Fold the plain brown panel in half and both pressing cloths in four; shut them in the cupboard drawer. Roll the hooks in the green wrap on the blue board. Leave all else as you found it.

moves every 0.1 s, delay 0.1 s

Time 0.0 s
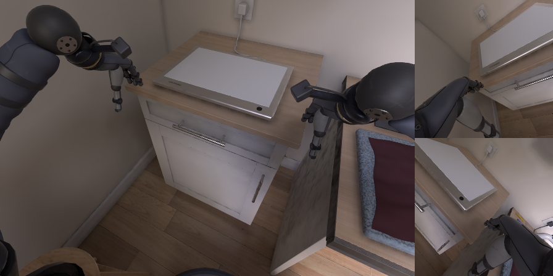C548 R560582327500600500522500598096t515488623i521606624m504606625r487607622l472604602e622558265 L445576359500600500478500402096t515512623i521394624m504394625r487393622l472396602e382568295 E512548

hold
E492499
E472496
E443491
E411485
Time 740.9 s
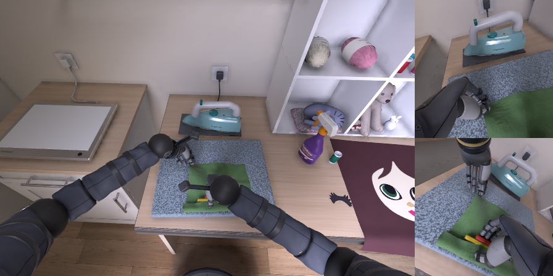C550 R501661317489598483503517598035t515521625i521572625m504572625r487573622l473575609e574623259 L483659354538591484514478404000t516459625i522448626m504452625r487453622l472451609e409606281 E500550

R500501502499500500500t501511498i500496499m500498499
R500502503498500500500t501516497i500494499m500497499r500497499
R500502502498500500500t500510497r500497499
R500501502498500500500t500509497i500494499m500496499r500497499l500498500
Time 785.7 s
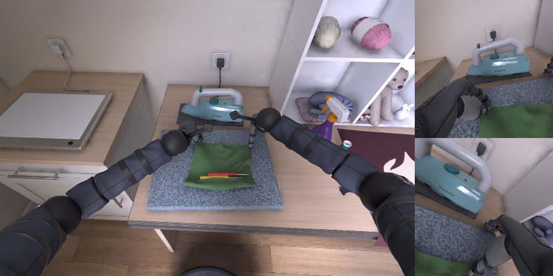C550 R544647378495600502524499597094t516490624i521599626m504601625r487602622l472600605e592594290 L491642368538590521524512404000t515459625i523448626m504452625r487453622l472451609e415608283 E500550

R502502508 L501500506502500501500
R502502508499500500500t499507501i500503499 L502500507502500501500
R502502508i500500499 L502501506503500501500
R502502508499499500500t500507501i500499500 L501501506
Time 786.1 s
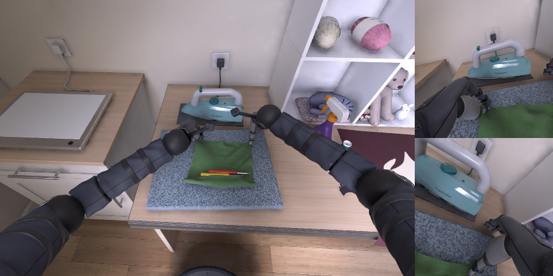C550 R545647381495600501524501597095t515491624i521602626m504601625r487602622l472600605e590593292 L492642371537590524524516404000t515459625i523448626m504452625r487453622l472451609e417608284 E500550

R502502508t499504501 L501501506502500500500
R502502508 L502500507502500500500
R502501508499500500500t499500500 L502500507503500501500
R502501508t499498499 L502500507
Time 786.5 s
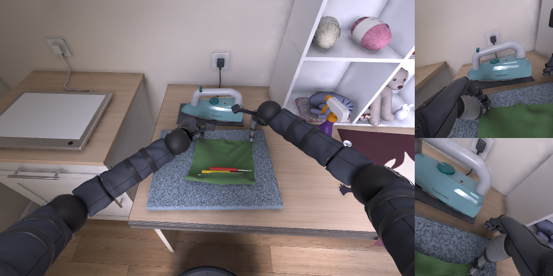C550 R545647384494600499523502597095t515491623i521601625m504601625r487602622l472600605e588592293 L492642374537589527524519405000t515459625i523448626m504452625r487453622l472451609e418608284 E500550

R501501508499499500500t499495498 L501500506502500500500
L500500504e500498503
R500500502
R500500500t501502502
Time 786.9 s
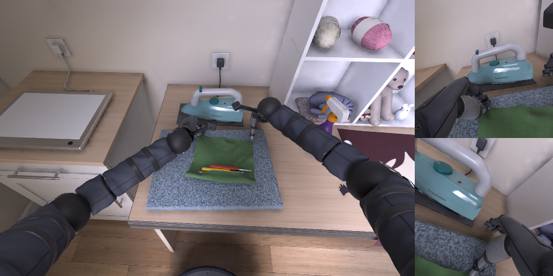C550 R546648386494600497522504597096t514487621i521601625m504601625r487602622l472600605e586591295 L493642376537588530523522405000t515459625i523448626m504452625r487453622l472451609e419607285 E500550

Rt501504503 L500499500
Rt501505503
Rt501505502
Rt501506501
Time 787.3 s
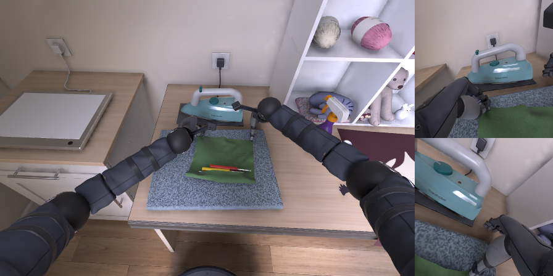C550 R546647386494600497522504597096t514488623i521601625m504601625r487602622l472600605e586591295 L493642376537588530523522405000t515459625i523448626m504452625r487453622l472451609e419607285 E500550

Rt501506501 L500499501
Rt501506501
hold
hold
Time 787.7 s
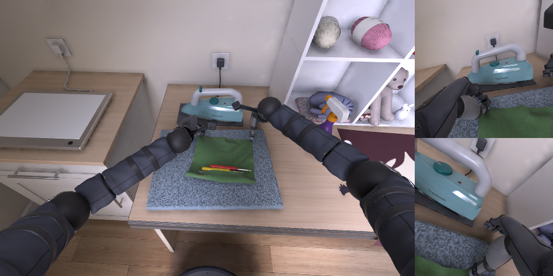C550 R546647386494600497522504597094t515492624i521601625m504601625r487602622l472600605e586591295 L493642376537588530523522405000t515459625i523448626m504452625r487453622l472451609e419607286 E500550

hold
R499495499502500500500t501504502 L500501501497500500500t501482493i497511496
R499489498504499499500 L500500501494501499500t501485494i498510496m500504498
R499486498505499499500t500502501e511496497 L500499502492501498500t501487496i498509497m500503499
R497485495504499499500t499499500r500497500l500499501 L499500501492501498500t501488496i499508497
